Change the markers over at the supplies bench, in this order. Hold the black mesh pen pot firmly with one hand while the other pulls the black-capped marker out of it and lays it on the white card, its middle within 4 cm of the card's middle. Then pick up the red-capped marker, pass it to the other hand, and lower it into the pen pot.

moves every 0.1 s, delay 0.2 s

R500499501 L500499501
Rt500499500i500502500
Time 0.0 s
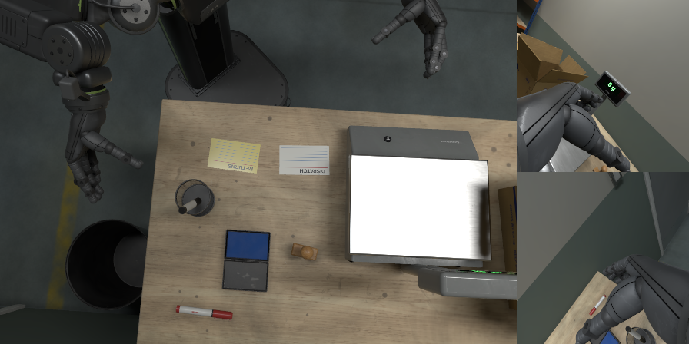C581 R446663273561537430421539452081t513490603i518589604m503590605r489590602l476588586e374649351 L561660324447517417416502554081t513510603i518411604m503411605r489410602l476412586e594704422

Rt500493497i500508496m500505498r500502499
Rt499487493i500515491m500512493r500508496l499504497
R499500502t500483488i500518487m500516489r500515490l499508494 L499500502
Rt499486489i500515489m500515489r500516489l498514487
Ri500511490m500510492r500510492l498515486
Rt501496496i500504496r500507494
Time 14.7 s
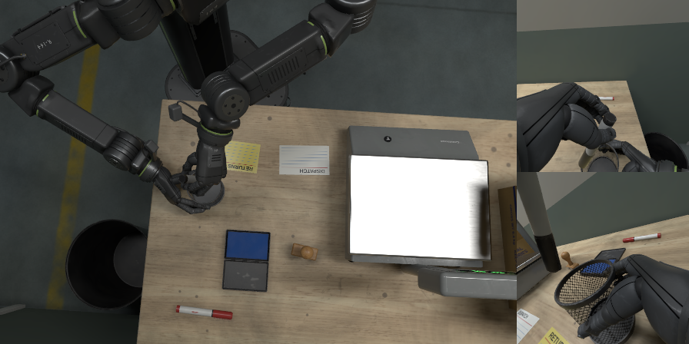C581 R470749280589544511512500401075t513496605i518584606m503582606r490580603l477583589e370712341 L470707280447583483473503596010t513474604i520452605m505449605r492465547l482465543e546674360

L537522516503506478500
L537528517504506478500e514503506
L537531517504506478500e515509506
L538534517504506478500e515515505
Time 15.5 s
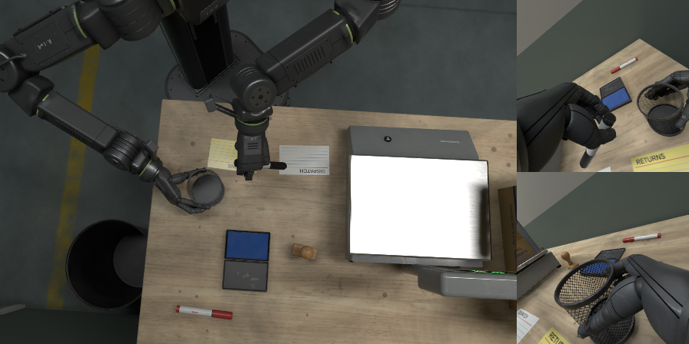C581 R470749280589544511512500401075t513496605i518584606m503582606r490580603l477583589e370712341 L497725291493600494490505599010t513474604i520452605m505449605r492465547l482465543e558678366

Rt500526502 L536535517504506479500e510514505
L532532516503506480500e508505505
L529528514502505483500e505496504
L522521511502504487500e501497501
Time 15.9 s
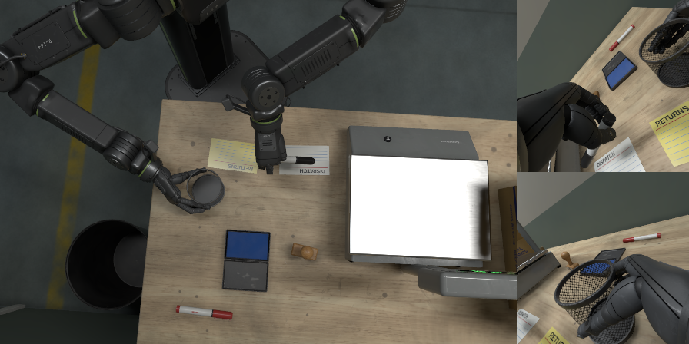C581 R470749280589544511512500401075t513496605i518584606m503582606r490580603l477583589e370712341 L510738297518598498498503600010t513474604i520453605m505449605r492465547l482465543e562683368

L515514508502502491500
L509507505501501495500
hold
L501500502500500499500
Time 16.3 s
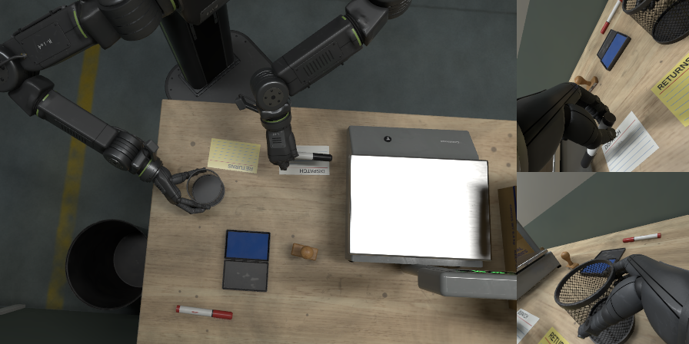C581 R470749280589544511512500401075t513496605i518584606m503582606r490580603l477583589e369712341 L518745300533594499503500600010t513474604i520453605m505449605r492465547l482465543e563682368

hold
hold
Lt502487496i499504499r499499500
hold
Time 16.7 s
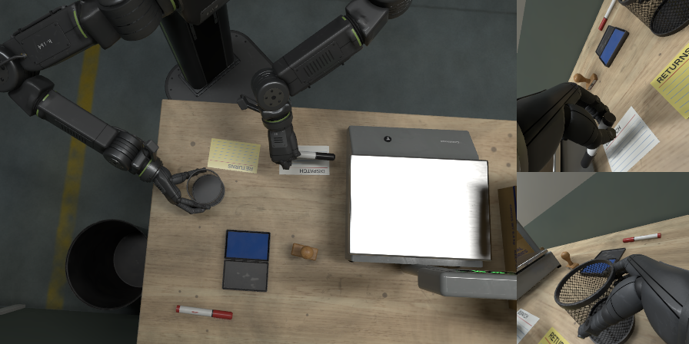C581 R470749280589544511512500401075t513496605i518584606m503582606r490580603l477583589e369712341 L519745300534594499503500600010t513474604i520453605m505449605r492465547l482465543e563682368

L500501501
L500505501500500499500
L500511502500501497500e497510497
L500519502499501495500t499488496i499506498e496519496
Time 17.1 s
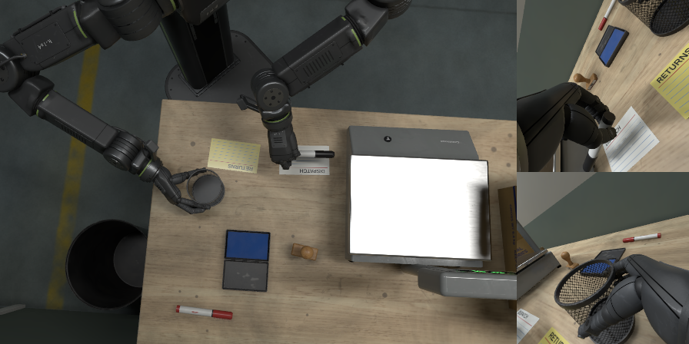C581 R470749280589544511512500401075t513496605i518584606m503582606r490580603l477583589e369712341 L519746300534594499503500600010t514473604i520452605m505449605r491464547l482465543e563682368

L499524502499501494500e496529497
L499528502499501493500e495534497
L499525502500501494500e494535498
L500521502e495528499
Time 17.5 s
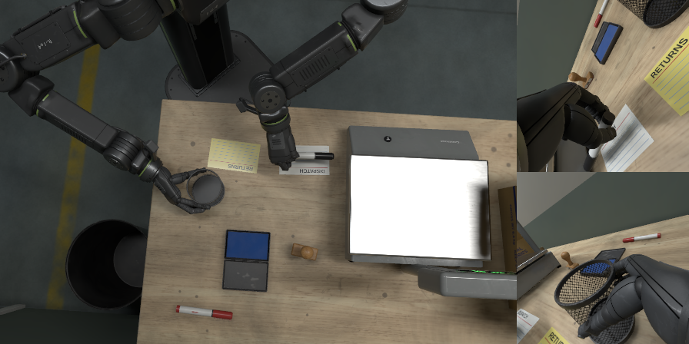C581 R470749280589544511512500401075t513496605i518584606m503582606r490580603l477583589e369712341 L519752300539592498504500600010t514473604i520452605m505449605r491464547l482465543e562690367

Rt501525502i499482503 L500514502e498520501
L500509502499500499500e499517502
L500504501e500512502
hold
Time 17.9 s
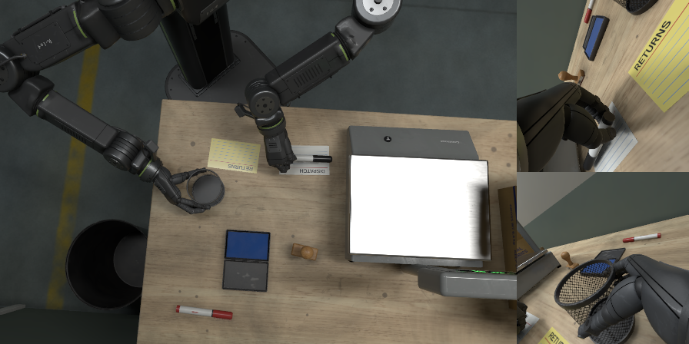C581 R470749280589544511512500401075t513496605i517585606m503582606r490580603l477583589e369712341 L519759300543590498505500600010t513473604i520452605m505449605r491464547l482465543e561699367

hold
hold
Lt500491497i499504499m500505498
Lt500497499i500501499m500502499
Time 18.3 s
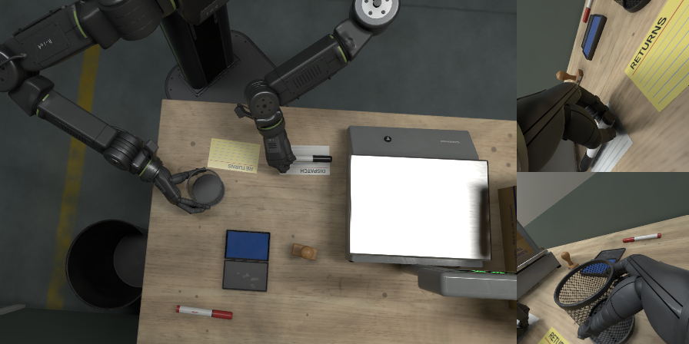C581 R470749280589544511512500401075t513495605i517584606m503582606r490580603l477583589e369712341 L519760300544590498505500600010t513473604i520452606m505449605r491464547l482465543e561700368

Lt500501500i500499500m500499500
Lt500501500
Lt500501500i500498500m500498500
Lt500502500i500497500m500497500
Lt500506500i500493500m500494500r500501501l500500501
Lt500506500i500491500m500494500r500501504l500501503
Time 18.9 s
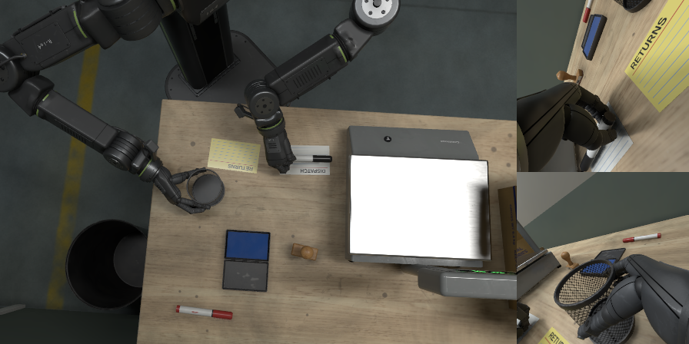C581 R470749280589544511512500401075t513495605i517584606m503582606r490580603l477583589e369712341 L519760300544590498505500600014t513475604i520450605m505447605r491464547l482465543e561700368

Lt499504500r500501503
Lr500501505l501502503
Lm500499500r500501504l501501503
Lr500501504l501501503
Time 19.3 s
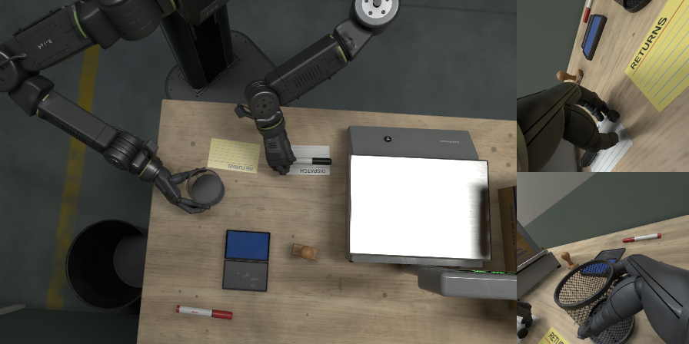C581 R470749280589544511512500401075t513495605i517584606m503582606r490580603l477583589e369712341 L519760300544590498505500600028t513481604i520441605m505441605r491466551l482466546e561700368

Lr500500502
hold
Lr500500501l500500501
hold
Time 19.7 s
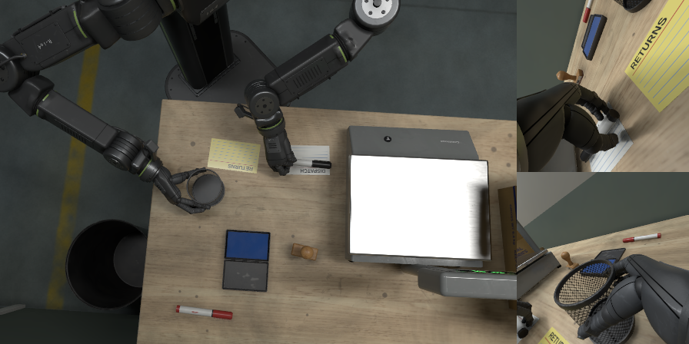C581 R470749280589544511512500401076t513495605i517584606m503582606r490580603l477583589e369712341 L519760300544590498505500600028t513481604i520441605m506441605r491466556l482467550e561700368

Rt501519503i500486503m500496500r500498500
Rt500506501i500495501m500499500r500499500 L500498502
Rt500501500i500501500m500501500r500501500 L500495502e500505501
Rt500501500i500501500m500502500r500502500l500501499 L500489501
Rt500500499i500502499m500503500r500503500l500502499 L501483501
Rt500499499i500503499m500503500r500503500l500503499 L500478502
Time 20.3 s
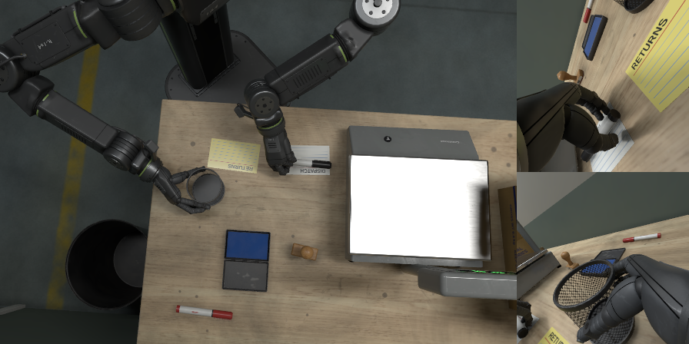C581 R470749280589544511512500401079t512492604i517586605m503583606r490580603l477583589e369712341 L519759300544590498505500600028t513481604i520441605m506441605r491466556l482467550e561701368

Rt500494497i500507497m500508499r500508499l500507496 L500476502
Rt500487494i500513493m500515493r500516494l500513491 L500478502e502483499
Rt499487494i500512493m500514493 L500483501e500484498
Rm500510494r500510495l500508493 L500490501
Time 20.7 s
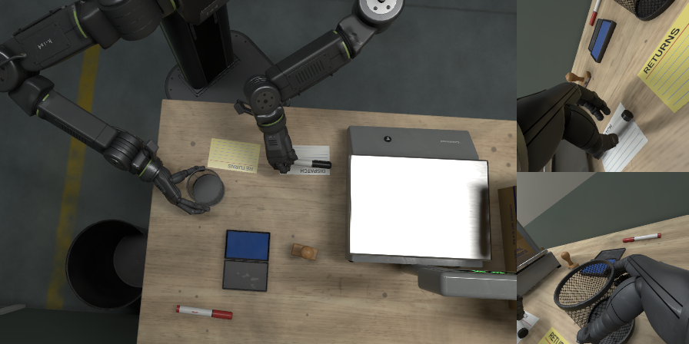C581 R470749280589544511512500401081t512484600i517595601m503595603r489593600l477593582e369712341 L519750300544590497505501600028t513481604i520441605m506441605r491466556l482467550e562697368

Rt501496498r500507496
Rt501499499l499502498
Rm500501499 L500499502
hold
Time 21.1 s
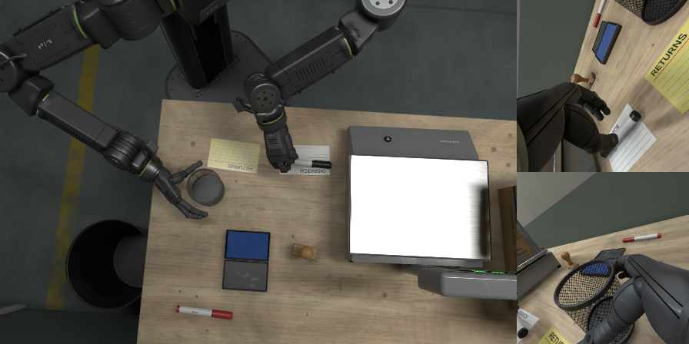C581 R470749280589544511512500401081t512478597i518601597m503601599r489601595l477596580e369712341 L519749300544590498505500600028t513481604i520441605m506441605r491466556l482467550e562694368

hold
R496498501t500504503i500493504m500494504r500494504l500489508 L500496500500500502500t500504500i500496500m500496500
R491495501t500511506i500488507m500488507r500489507l500484510 L500492499499499505500e501491500
R482491499t500511507i500488507m500488507r500488507 L501485497498499509500e506483503
R474486497t500509504i500488504m500488503r500487504l500492504 L501478495497498513500
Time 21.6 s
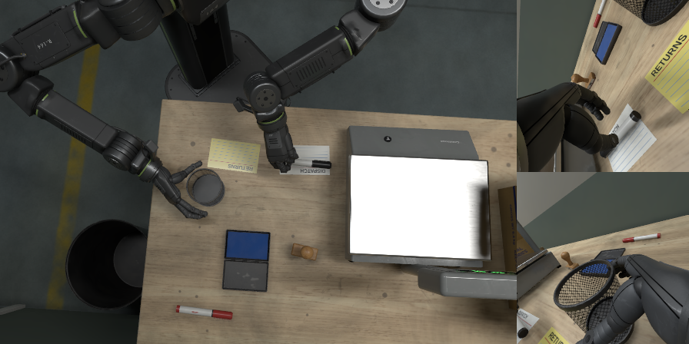C581 R468749279589544511512500401081t512482599i518595601m503596602r489597598l476587586e369710341 L519748300542591498504500600034t512484604i520438605m506438605r491466556l482467550e563693368

R469483493500501503500t500505502i500488502m500488501r500487501l500498501 L501472493496498517500
R469482488500501506500t500508501i500488500m500488500r500488500l501495502 L500467492495497520500
R476484481500501511500t500509501i500492499m500487500r500489500l501490502 L500465491495497522500
R484487475500502515500i500492499m500488500r500488500e503466486 L501465491495496522500e513485512
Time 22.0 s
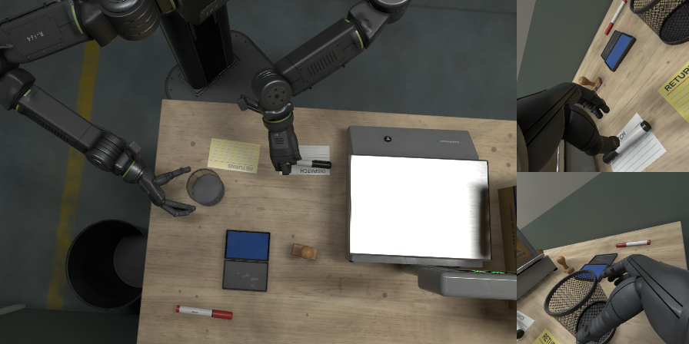C581 R459744277588546510511501401075t512492604i517578606m503581605r489580602l477579590e366694340 L518740297525597495502505600036t512485604i520437605m506437605r491466556l482467550e567689371

R494491470500502520500t500508500i500489500m500488500r500488500l500494500e512464472 L501465490495496522500
R499493466500502523500t500511500i500489500m500490500r500490500l499496500e517467466 L501465491495496522500
R503494464500502525500t500513500i500495500m500495500r500495500l499495500e522467460 L500464491495497523500
R505494463499504524500t500512500i500496500m500497500r500497500l500496500e521480464 L501465491495497523500
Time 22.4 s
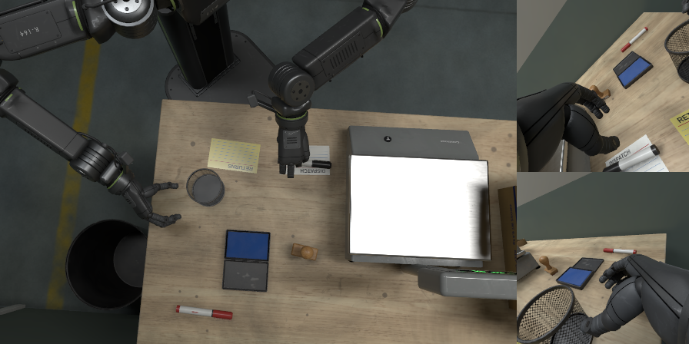C581 R454741267577564509509503400050t512504604i517566605m503566605r490566602l477569592e369680332 L517728294500599490495510599036t512485604i520437605m506437605r491466556l482467550e571685375

R505495463499504524500t501507500i500495500m500497500e519493467 L501465491495497523500
R504495463499504524500t500501500i500498500m500499500e519506468 L500466492494497522500
R504496464500503524500t500501500i500499500e519517468 L500466492494496522500
R505496464500503524500t501512498i500495499m500497499 L500466491494496522500
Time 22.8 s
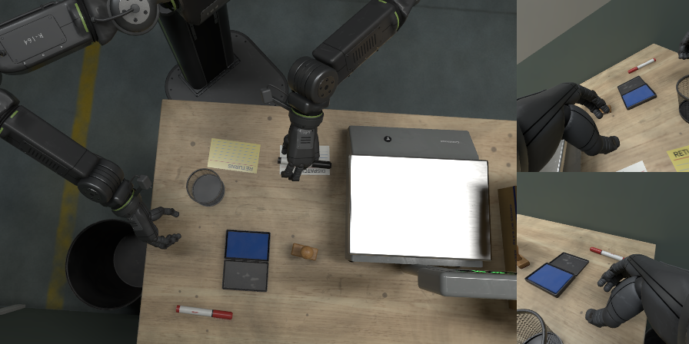C581 R455741254556583506504505400035t513514604i517561605m503562605r490563602l477565592e376675320 L517716290474595484488513598036t512485604i520437605m506437605r491466556l482467550e574686378

R507497464500503524500t500502500i500501500m500501500 L500466491495496523500
R508500464499503525500m500501500 L500467491495497523500
R511503465499503525500 L501467491495497523500
R513505465499503525500 L500467491495497523500
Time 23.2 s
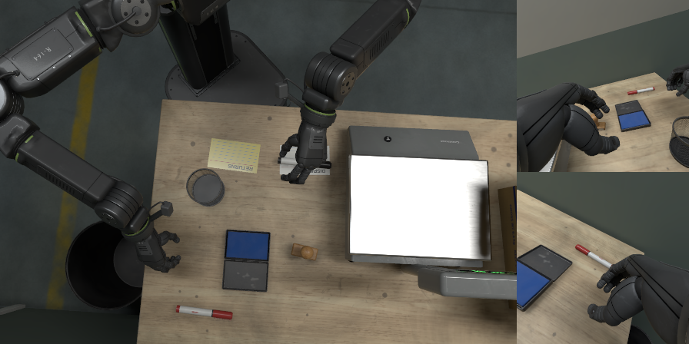C581 R456741241531595506500506400031t513518604i517561605m503562605r490563602l477565592e384685309 L516704286451584477480515597036t512485604i520437605m506437605r491466556l482467550e576689379

R514506465499503525500 L500467491495497522500
R515507465499503525500e555534467 L499468492495496522500
R516508466499503525500e558518469 L499471493495496520500
R517509466499503525500e560499471 L499474494495497518500
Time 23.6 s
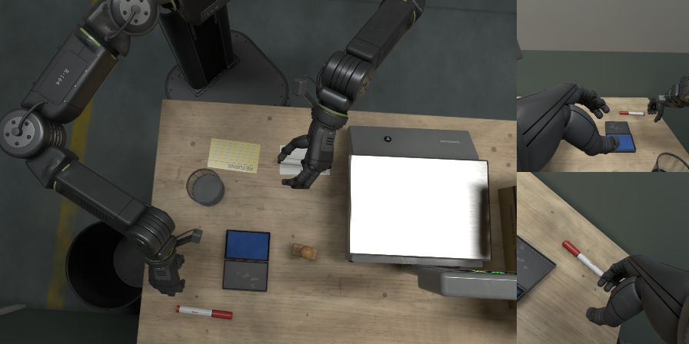C581 R460743229502600505495505400034t513516604i517562605m503563605r490563602l477565592e399699297 L515693282432567470472514595036t512485604i520437605m506437605r491466556l482467550e576691379

R516507466499503525500e564484472 L499480496496498514500
R515505464498503525500e569482476 L499486498497499510500
R512503466498503523500e569487482 L499491500
R511502471497502521500e566493488
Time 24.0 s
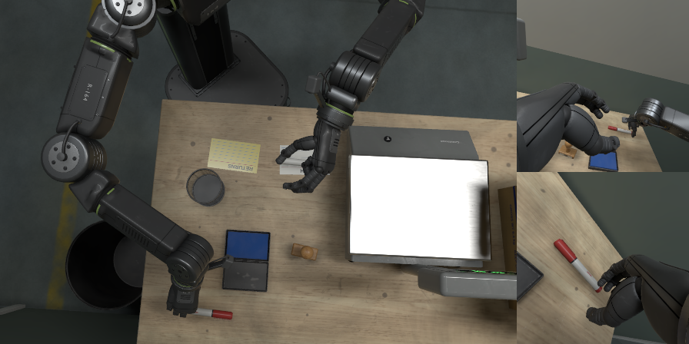C581 R465748215471595507489504401034t513516604i517562605m503563605r490563602l477565592e420697287 L515684279421551465467513594036t512485604i520437605m506437605r491466556l482467550e575694379

R508501478498501516500e553496495
R505499485498500511500e539498498
R502498492498500506500e524499499 L500500502
R501497497
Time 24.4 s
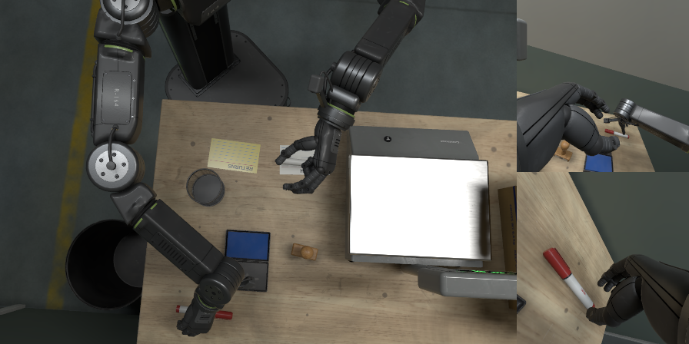C581 R467749208456589507487502401034t513516604i517562605m503563605r490563602l477565592e438695284 L514684279421550465467513593036t512485604i520437605m506437605r491466556l482467550e575694378

hold
L500499502
hold
hold
R500502501
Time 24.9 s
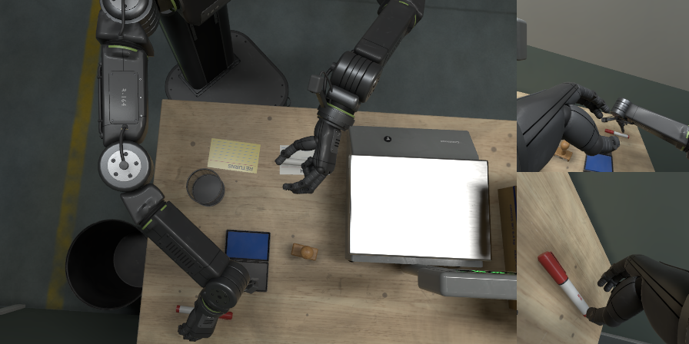C581 R467749207454588506487500401034t513516604i517562605m503563605r490563602l477565592e440695284 L514684279421550465467513593036t512485604i520437605m506437605r491466556l482467550e575694379

R499506501
R499513501e508503501
R499517501499500501500
R500520501
R500521501
